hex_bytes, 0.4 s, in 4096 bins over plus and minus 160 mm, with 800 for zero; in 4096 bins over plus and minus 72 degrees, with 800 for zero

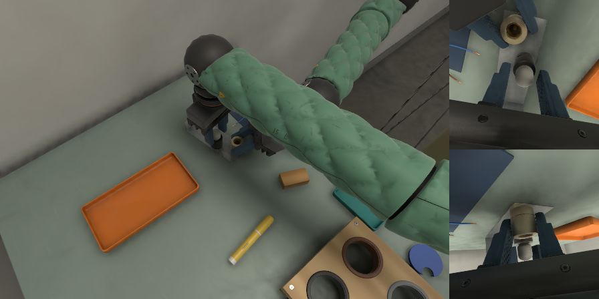R 22 563 352, -68 73 2, -3 0 -100, 30. L -28 535 364, 0 100 0, -65 0 -76, 35. Camera 586, -1 86 51, 100 1 0

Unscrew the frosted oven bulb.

800800800800800800FFF80580A8088067FF715DB1
